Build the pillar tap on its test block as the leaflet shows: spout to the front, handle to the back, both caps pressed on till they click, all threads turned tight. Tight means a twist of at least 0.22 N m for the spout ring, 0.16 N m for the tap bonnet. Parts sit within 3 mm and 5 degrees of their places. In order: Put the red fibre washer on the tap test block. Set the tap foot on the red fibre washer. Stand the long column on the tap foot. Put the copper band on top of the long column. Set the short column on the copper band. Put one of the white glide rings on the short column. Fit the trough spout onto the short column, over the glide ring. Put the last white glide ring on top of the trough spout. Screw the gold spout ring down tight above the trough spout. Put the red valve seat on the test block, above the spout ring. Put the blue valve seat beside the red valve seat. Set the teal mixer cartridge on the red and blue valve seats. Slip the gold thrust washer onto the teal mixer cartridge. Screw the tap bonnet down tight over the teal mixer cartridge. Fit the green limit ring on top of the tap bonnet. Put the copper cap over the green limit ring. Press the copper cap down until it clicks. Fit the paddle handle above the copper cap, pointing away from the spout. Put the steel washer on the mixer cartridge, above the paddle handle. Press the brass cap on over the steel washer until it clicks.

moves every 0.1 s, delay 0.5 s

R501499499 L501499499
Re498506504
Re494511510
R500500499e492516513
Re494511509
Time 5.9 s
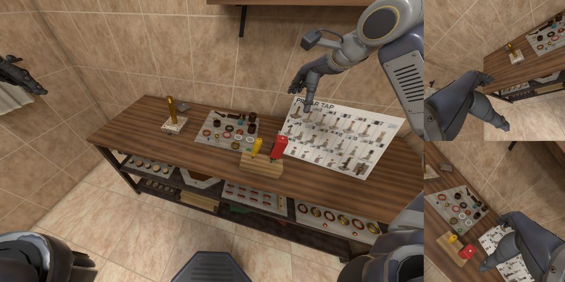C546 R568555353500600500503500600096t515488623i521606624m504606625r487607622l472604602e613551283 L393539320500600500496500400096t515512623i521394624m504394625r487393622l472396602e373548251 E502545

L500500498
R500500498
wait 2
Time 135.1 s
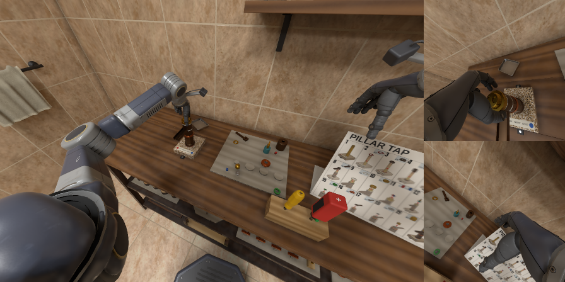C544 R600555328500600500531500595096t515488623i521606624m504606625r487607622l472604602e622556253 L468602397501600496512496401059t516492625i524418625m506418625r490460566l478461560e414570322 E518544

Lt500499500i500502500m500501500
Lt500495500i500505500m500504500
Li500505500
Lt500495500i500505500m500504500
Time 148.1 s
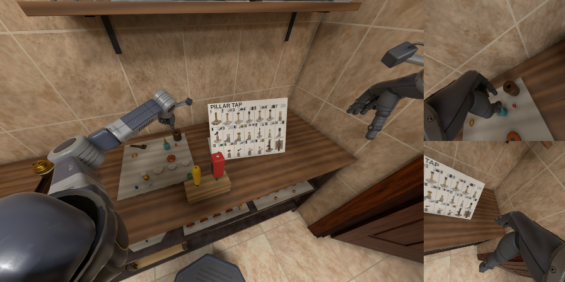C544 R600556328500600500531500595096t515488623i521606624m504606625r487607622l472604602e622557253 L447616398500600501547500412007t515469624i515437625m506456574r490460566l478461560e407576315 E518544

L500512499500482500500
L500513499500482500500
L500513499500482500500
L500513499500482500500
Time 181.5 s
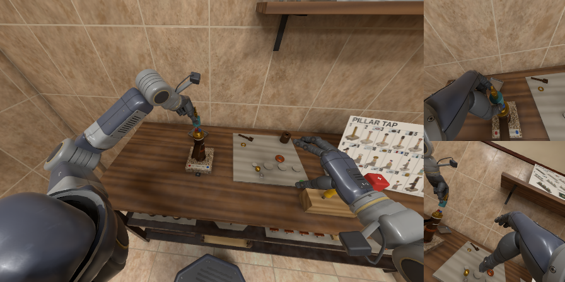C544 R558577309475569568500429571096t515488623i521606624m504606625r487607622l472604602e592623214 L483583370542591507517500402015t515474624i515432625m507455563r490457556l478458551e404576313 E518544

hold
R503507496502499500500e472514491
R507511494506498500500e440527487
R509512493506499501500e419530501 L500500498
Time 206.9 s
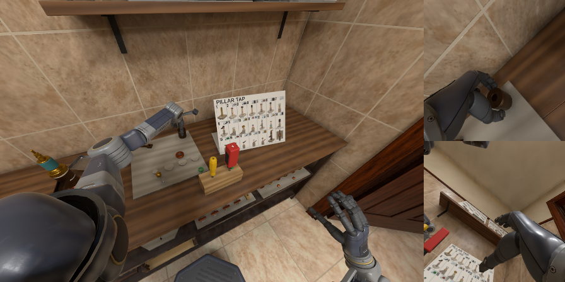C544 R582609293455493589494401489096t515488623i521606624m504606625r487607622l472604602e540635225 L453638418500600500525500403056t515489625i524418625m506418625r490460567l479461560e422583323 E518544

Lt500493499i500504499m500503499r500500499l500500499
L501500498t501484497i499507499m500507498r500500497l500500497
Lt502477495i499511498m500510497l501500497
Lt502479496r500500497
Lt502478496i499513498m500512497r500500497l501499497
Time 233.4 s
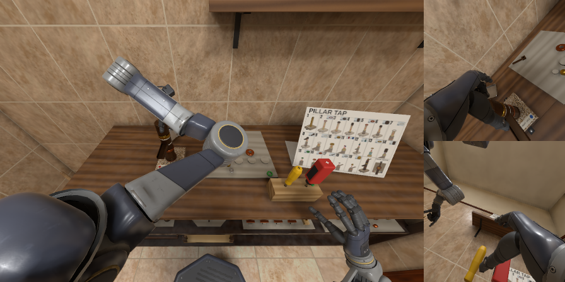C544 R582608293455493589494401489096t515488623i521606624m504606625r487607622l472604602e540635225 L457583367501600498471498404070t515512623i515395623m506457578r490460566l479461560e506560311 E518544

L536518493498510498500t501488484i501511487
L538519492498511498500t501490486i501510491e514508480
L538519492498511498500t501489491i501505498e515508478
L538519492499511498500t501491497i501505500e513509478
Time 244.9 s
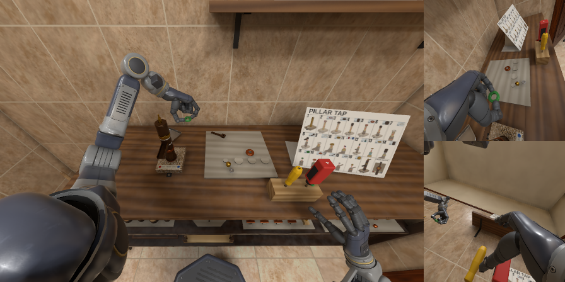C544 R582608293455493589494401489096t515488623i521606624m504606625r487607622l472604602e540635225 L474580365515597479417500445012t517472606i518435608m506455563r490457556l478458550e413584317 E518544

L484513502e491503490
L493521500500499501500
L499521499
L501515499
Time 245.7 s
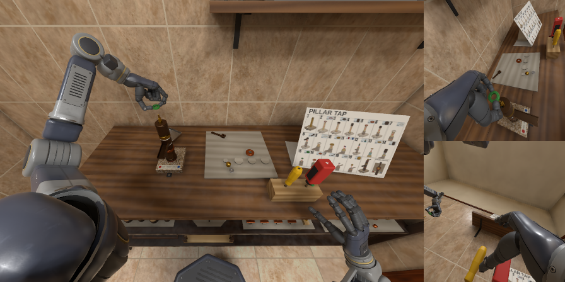C544 R582608293455493589494401489096t515488623i521606624m504606625r487607622l472604602e541635225 L447572370517597480424500435012t517472606i518435608m506455563r490457556l478458550e398571308 E518544

L501499498
L502499498
L502499498
hold
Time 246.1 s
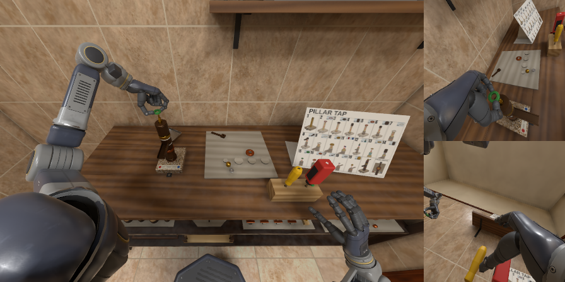C544 R582608293455493589494401489096t515488623i521606624m504606625r487607622l472604602e540635225 L447576370517597480424500435012t517472606i518435608m506455563r490457556l478458550e398574307 E518544

L501499498
hold
hold
L500501498499500499500
L500503497497500499500
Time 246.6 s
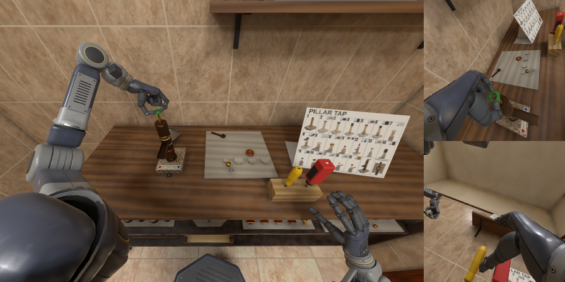C544 R582608293455493589494401489096t515488623i521606624m504606625r487607622l472604602e540635225 L447576370517597480424500435012t517472606i518435608m506455563r490457556l478458550e398574307 E518544

L501505498
L501508498
L501511498t501497499i501506497
L500512499
L500511499
L500512499
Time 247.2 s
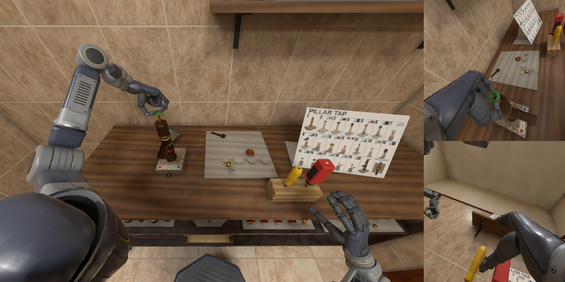C544 R582608293455493589494401489096t515488623i521606624m504606625r487607622l472604602e540635225 L447577369517596478424499435012t517472606i518435608m506455563r490457556l478458550e398575307 E518544

L501511499
L501510498
L500506498
hold
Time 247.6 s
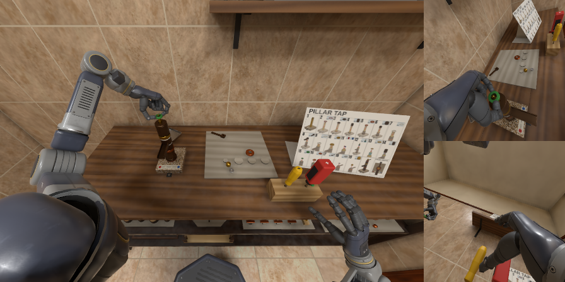C544 R582608293455493589494401489096t515488623i521606624m504606625r487607622l472604602e540635225 L447582369517596478424499435012t518472606i518435607m506455563r490457556l478458550e398578306 E518544

L501499499
hold
hold
Lt500498500i500503499
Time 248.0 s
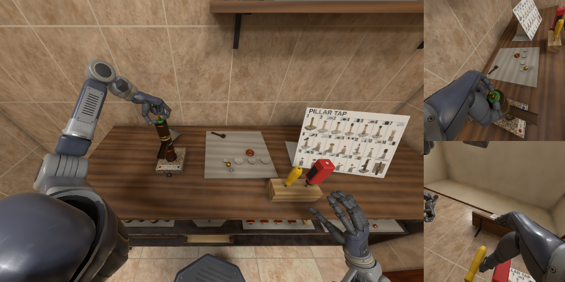C544 R582608293455493589494401489096t515488623i521606624m504606625r487607622l472604602e540635225 L447587369517596478424499435012t518472607i518435607m506455563r490457556l478458550e398581305 E518544

L501498499t500499500i500501500
L500497499t500501500i500499500
L500497498t500503500i500497500
Lt500504500i500496500e498495500
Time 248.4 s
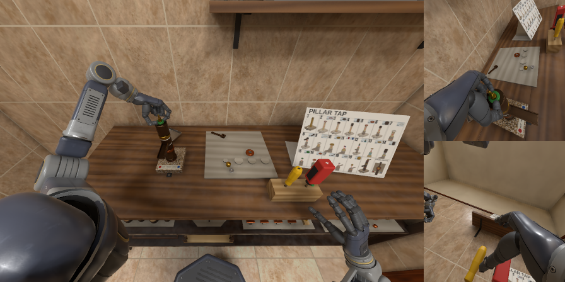C544 R582608293455493589494401489096t515488623i521606624m504606625r487607622l472604602e540635225 L447588369517596478424499435012t518472607i518435607m506455563r490457556l478458550e398582305 E518544

L502497499t499506500i499494500m500500502r500501502l500501501
L506491500t498510501i498489501m500501506r500503503l501503503
L513486500r500502506l500501504
L528491502m500500506r500501504l501502504
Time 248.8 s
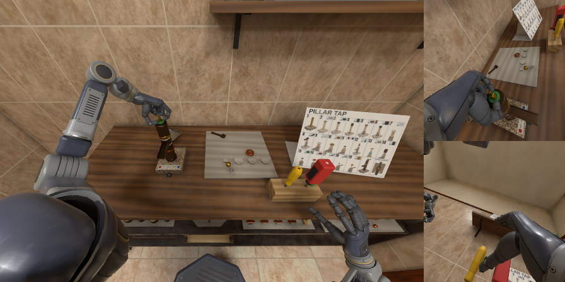C544 R582608293455493589494401489096t515488623i521606624m504606625r487607622l472604602e540635225 L447587369517596478424499435013t518473607i518434608m506455563r490457556l478458550e398582305 E518544

L543499504501499501500m500500506l501501505e512497514
L550504504r500499504e515500515
L551504504501499500500m500500503r500500504l500499503e518500517
L551505505501499500500r500500503l500500502e520500517
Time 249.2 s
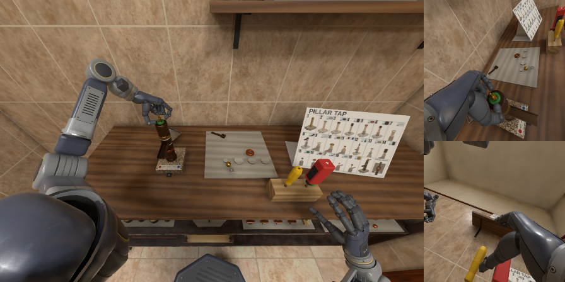C544 R582608293455493589494401489096t515488623i521606624m504606625r487607622l472604602e541635225 L448585369517596478424499435024t517480607i517427608m506456565r490459557l478460552e398580306 E518544

L551506505502499501500r500500502l500500501e522499517
L550509504e523501516
L548513504501499500500e524503515
L545516504501499500500e523503513
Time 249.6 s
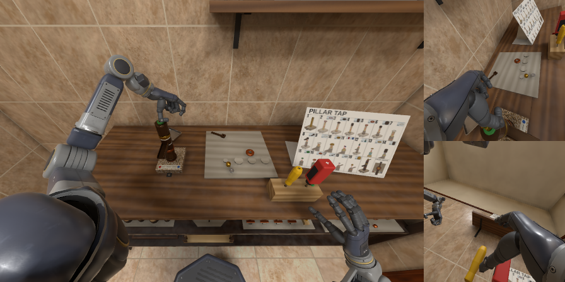C544 R582608293455493589494401489096t515488623i521606624m504606625r487607622l472604602e540635225 L464584371516596479425498434031t516485608i516421608m506456573r490460562l479461558e403578312 E518544

L541518504502499500500
L537520503
L535522503501499500500
L533524503
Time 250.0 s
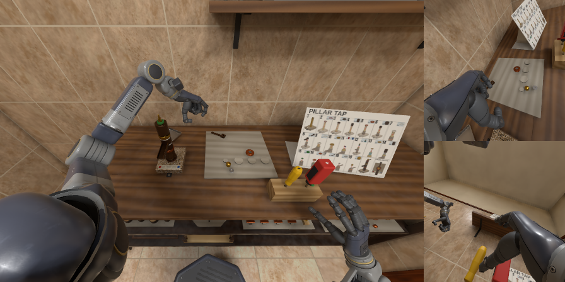C544 R582608293455493589494401489096t515488623i521606624m504606625r487607622l472604602e540635225 L487587374516597480425499434031t516485608i516421608m506456574r490460566l479461559e413578319 E518544

L532526503501499500500
L530528502
L529528502501499500500e519507503
L529529502502499500500
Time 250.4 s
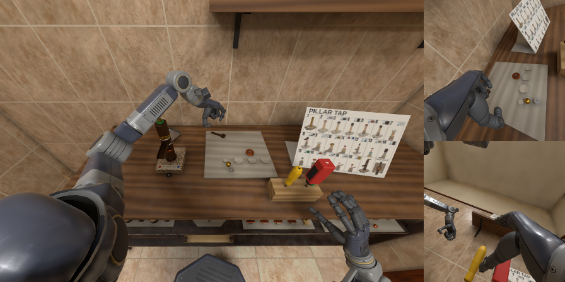C544 R582608293455493589494401489096t515488623i521606624m504606625r487607622l472604602e540635225 L505595376516597482426499433031t516485608i516421608m506456574r490460566l479461559e423580324 E518544

L529529503
L528529502501499500500
L528529502
L529529503
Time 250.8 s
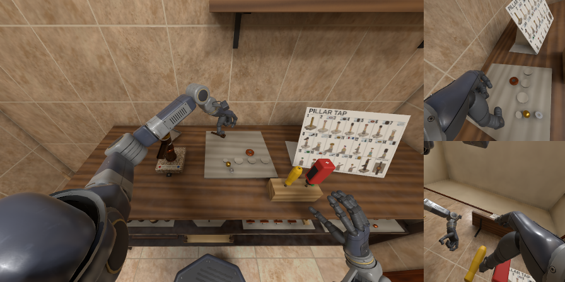C544 R582608293455493589494401489096t515488623i521606624m504606625r487607622l472604602e540635225 L520607377515597482427499432031t516485608i516421608m506456574r490460566l479461559e433584326 E518544

L529528503501499500500
L528528502e528502500
L527528502501499500500
L522522502
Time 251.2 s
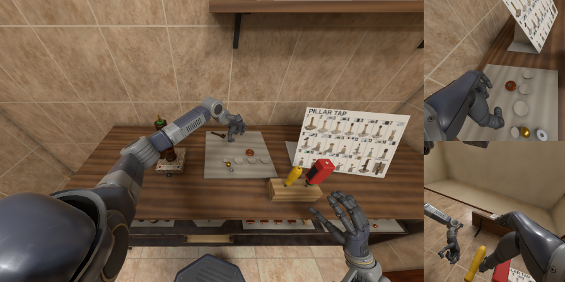C544 R582608293455493589494401489096t515488623i521606624m504606625r487607622l472604602e540635225 L533621379515597484428500431031t516485608i516421608m506456574r490460566l479461559e442588327 E518544

L516516501
L508507501501500500500
hold
L499499499
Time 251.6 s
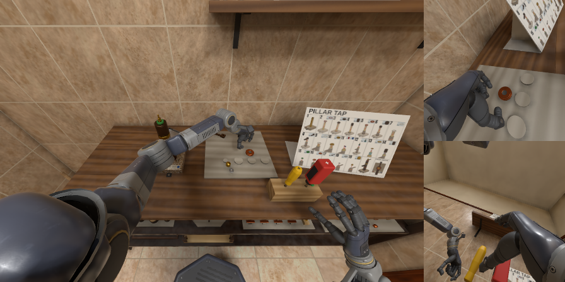C544 R582608293455493589494401489096t515488623i521606624m504606625r487607622l472604602e540635225 L546634380515598484428499431031t516485608i516421608m506456574r490460566l479461559e454590327 E518544

hold
hold
hold
L499499499
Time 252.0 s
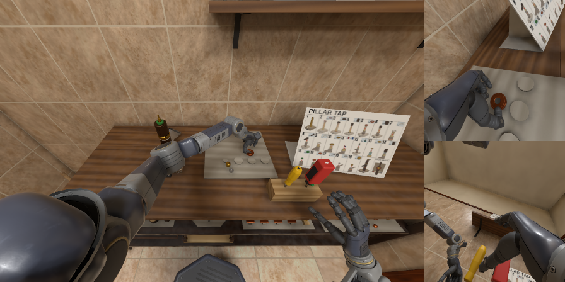C544 R582608293455493589494401489096t515488623i521606624m504606625r487607622l472604602e540635225 L553642381515598484428499430031t516485608i516421608m506456574r490460566l479461559e463591326 E518544

L498499500
hold
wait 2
L499505499
L499511498
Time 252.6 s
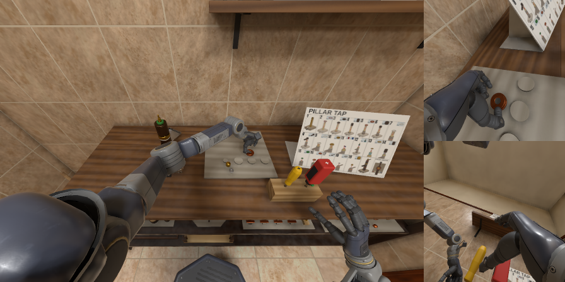C544 R582608293455493589494401489096t515488623i521606624m504606625r487607622l472604602e540635225 L553642381515598485428500430031t516485608i516421608m506456574r490460566l479461559e463591326 E518544

L500514498
L500514499
L499512499
L499510499
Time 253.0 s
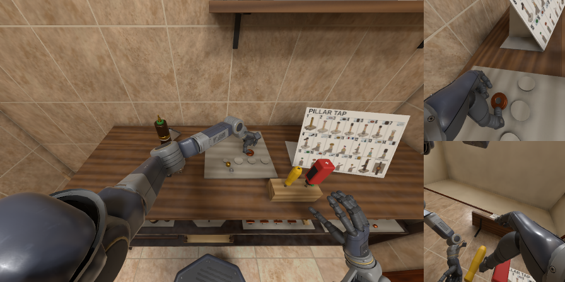C544 R582608293455493589494401489096t515488623i521606624m504606625r487607622l472604602e540635225 L553642382515598485428500430031t516485608i516421608m506456574r490460566l479461559e463591326 E518544

L499506499
hold
hold
Lt500497499i501504499
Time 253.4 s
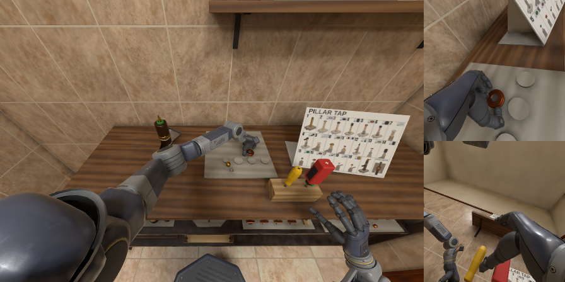C544 R582608293455493589494401489096t515488623i521606624m504606625r487607622l472604602e540635225 L553648381514598485428500430031t516485608i516421608m506456574r490460566l479461559e464593325 E518544

Lt500496499i501505499
L499500499t500496499
Lt500498500i500501500
Lt500496499i500503499m500500499r500500499l500500499
Lt500494499i501506498m500500497r500500497l501500497
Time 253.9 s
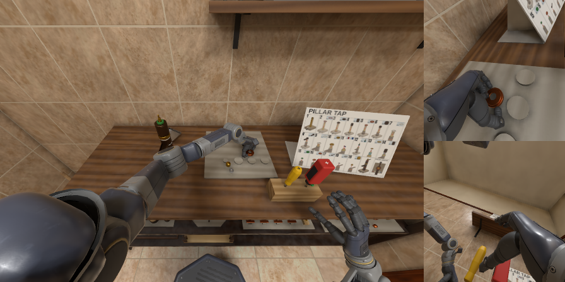C544 R582608293455493589494401489096t515488623i521606624m504606625r487607622l472604602e540635225 L553651382515598485428500430031t516485607i516421608m506456574r490460566l479461559e465595324 E518544

Lt500493499i501507498
L500500499m500500497r500500497l501499497
Lm500500497r500500497l501499497
Lm500500497
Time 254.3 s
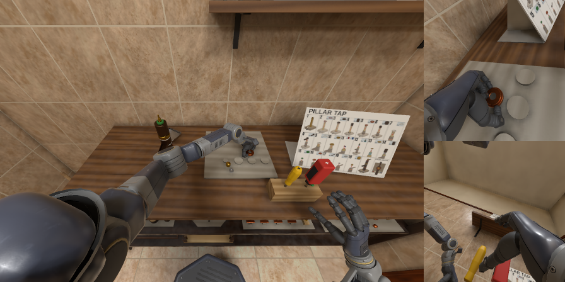C544 R582608293455493589494401489096t515488623i521606624m504606625r487607622l472604602e540635225 L553651381515598485428500430027t517483607i516424608m506456574r490460566l479461559e464595324 E518544

Lm500500497r500500497l500500498
hold
Lt501493499m500500497r499500497l500500498
hold
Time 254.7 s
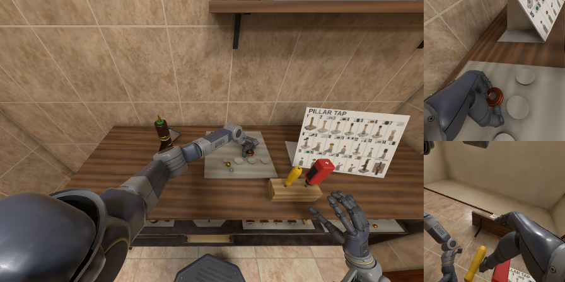C544 R582608293455493589494401489096t515488623i521606624m504606625r487607622l472604602e540635225 L553651381515598485428500430026t516482606i516425607m506456570r490460562l479461556e464595324 E518544

Lm500500497r500499498l500499499
L499498499
L499489499
L496478499m500499499r499499499l500499499
L486467498
